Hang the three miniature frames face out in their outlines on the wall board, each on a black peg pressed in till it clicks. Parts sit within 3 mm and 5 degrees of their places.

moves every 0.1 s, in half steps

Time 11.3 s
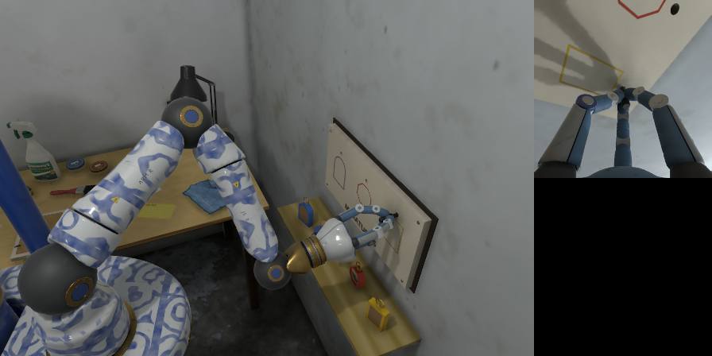C538 R556640395591484537485401494000t500494645i508505646m492505646e460590409

R520500509
R522500510
R524500510t500528478i463478462m537478462
R518500507500500500500
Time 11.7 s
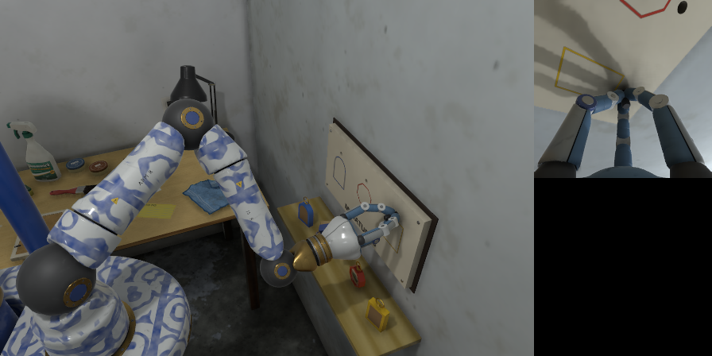C538 R558640396591484537485401494000t500494645i508505646m492505646e461591408

hold
R511500504
R507500503
R500500502
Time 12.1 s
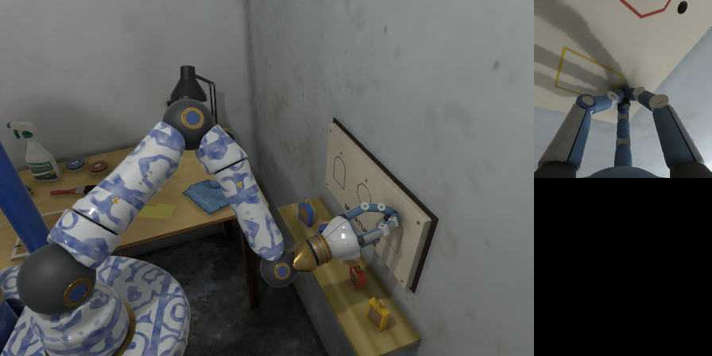C538 R558640396591483537485401494000t500494645i508505646m492505646e461591408

R498500500
R498500498
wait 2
R500500500t500515490i478487484m522487484
R502500502t500500499i499500500m501500500
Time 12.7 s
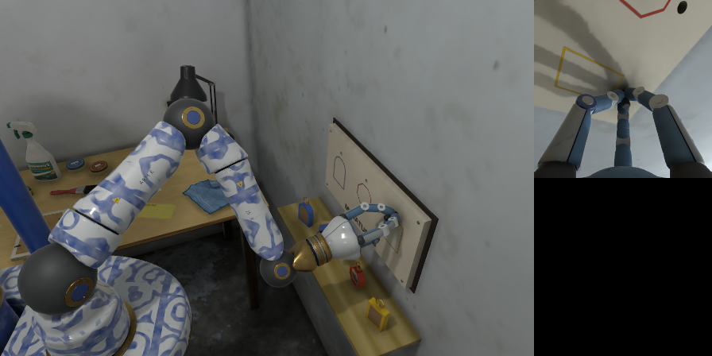C538 R558640396591484537485401494000t500494645i508505646m492505646e461590408

Rt500499500i501500500m499500500
Rt500499500i502501500m498501500
Rt500499500
R500500500t500498500i502501500m498501500
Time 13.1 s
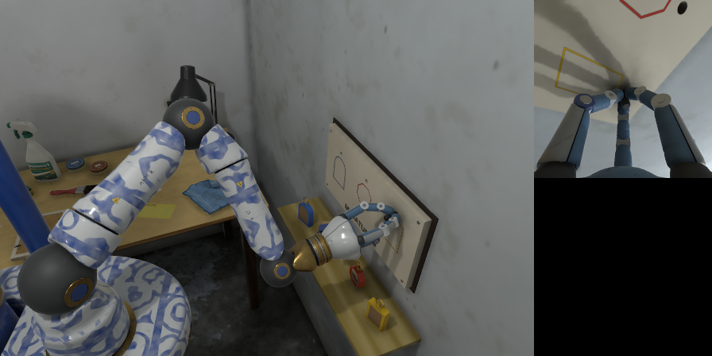C538 R558641396591484537485401494005t500492645i510506647m490506647e461590408

R489498496t500489501i508504500m492504500
R474498491t500494501i503501500m496502500e491500506
R456498484t500494501i503502500m495503500
R448498483498500500500m498501500
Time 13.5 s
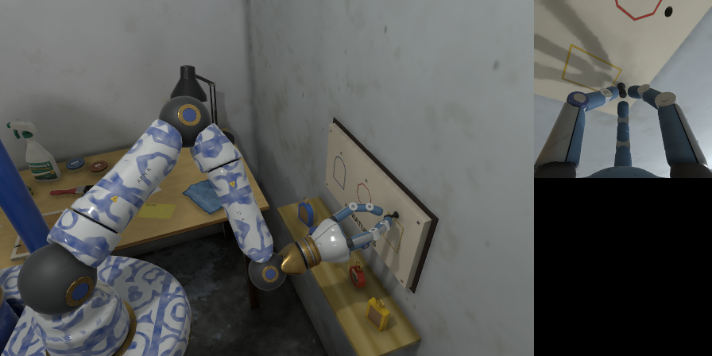C538 R551640394591484537485401494018t500484646i515508647m485509647e459590409

R454504494496500511500m499500500
R466514512492500522500t500499500
R476524525487500529500
R483530532486500533500
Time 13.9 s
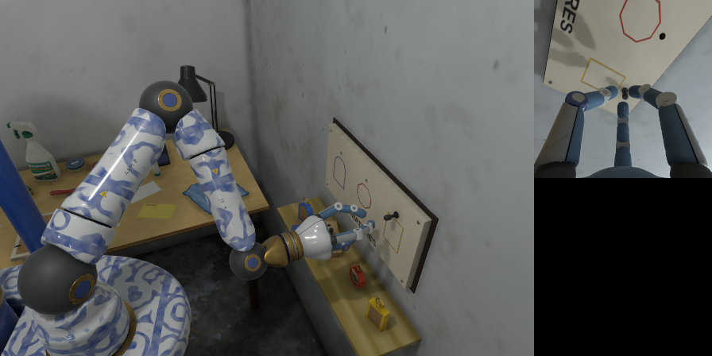C538 R545645397592503538502400501019t500483646i515509647m484509647e451582410

R488530535486500535500e452454495
R489530537486500535500e455456490
R490530536486502535500
R492532536486502535500
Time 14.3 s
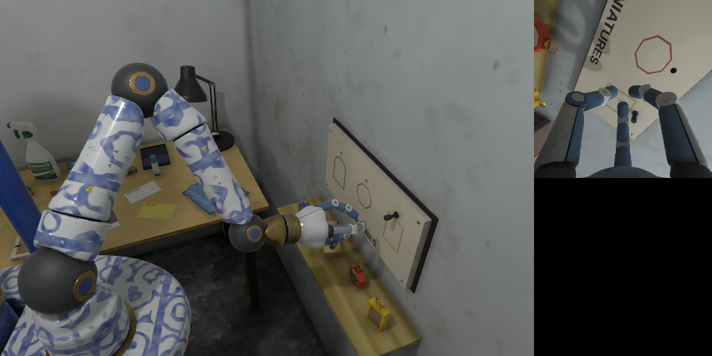C538 R542653405588530536528405511019t500482646i515509647m484509647e442572408

R492532536486500535500
R491532538486500535500
R490532536486500535500
R492532536486500535500
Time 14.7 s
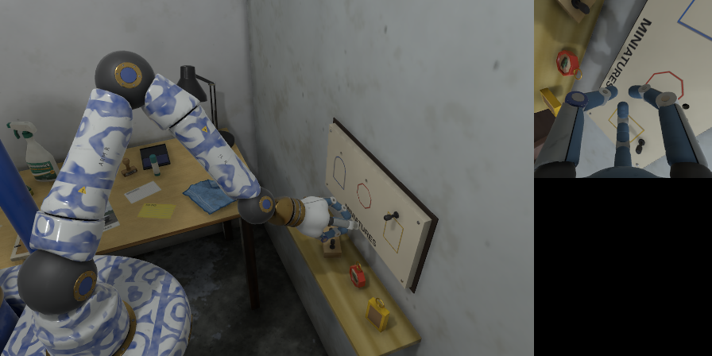C538 R540661413577555531551417521019t500482646i515509647m484509647e439565402

R494532536487500537500
R492534536487500537500
R492534534486500535500
R492536534486500535500
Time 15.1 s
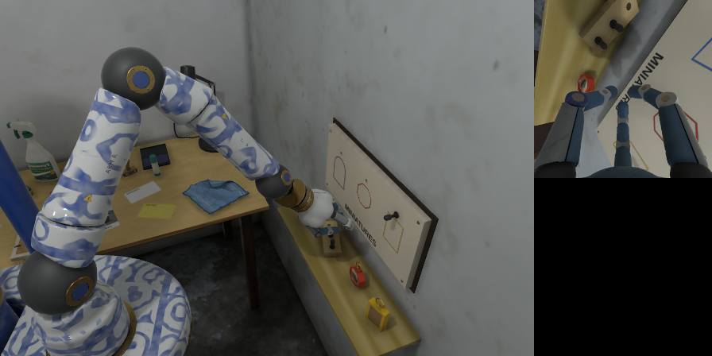C538 R538669421560576524571435529019t500482646i515509647m484509647e447561393

R494534536486500535500
R494530536486500535500
R493530538486500535500
R491534540489500537500
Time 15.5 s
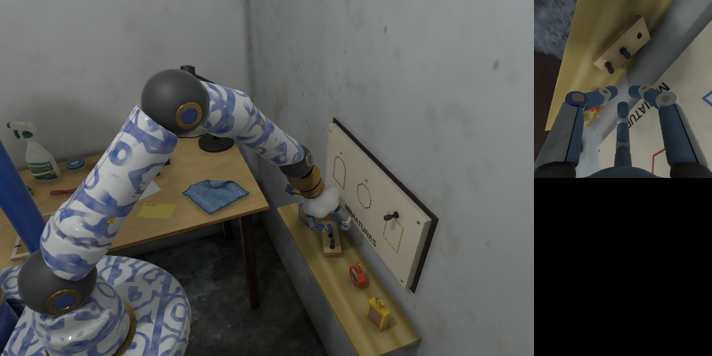C538 R536676429539591514584459534019t500482646i515509647m484509647e465564379

R489536539489498537500
R490534536488498533500
R492530532491500528500
R493524526492500524500
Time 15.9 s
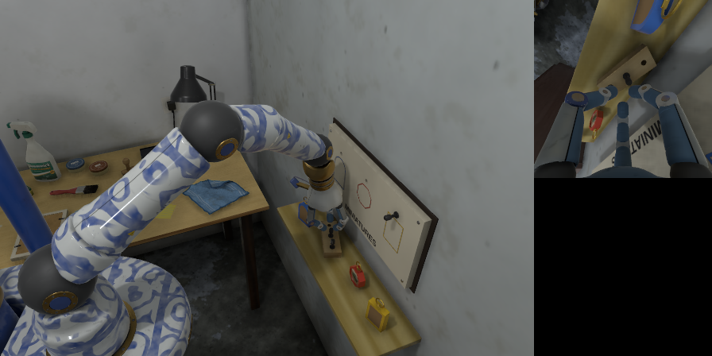C538 R534683436517598506591482537019t500482646i515509647m484509647e477577380

R497518515495500517500
R498512511496500511500
hold
R496502503
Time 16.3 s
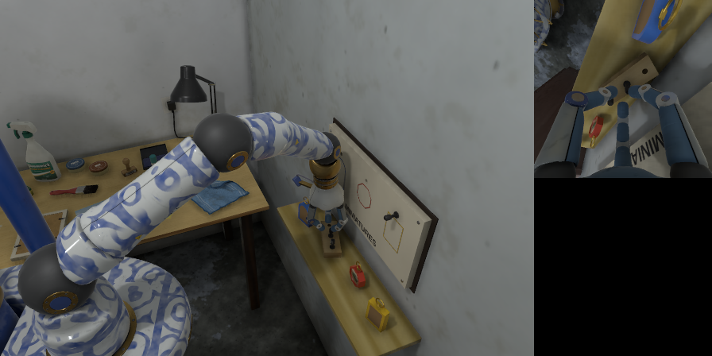C538 R534685438510599504592490537019t500482646i515509647m484509647e480584382

hold
hold
R511508502
R517520505
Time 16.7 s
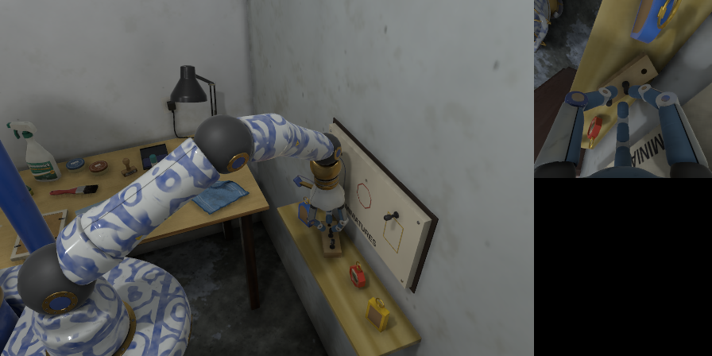C538 R535687438510599504592490537019t500482646i515509647m484509647e480585382

R516528507500498500500
R511530504
R506528501
R502524500t500502500i497498500m503499500
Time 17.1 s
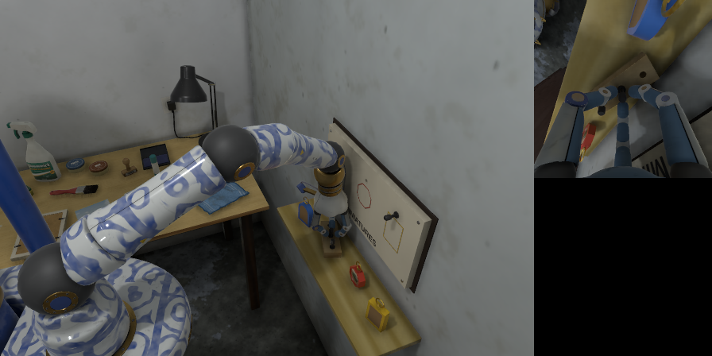C538 R537693439510599504592489538019t500482646i515509647m484509647e482591384

R500516500t500504500i496497500m504498500
R500508500t500504500i495497500m504497500
Rt500504501i495497500m505497500
Rt500504501i495497500m505497500
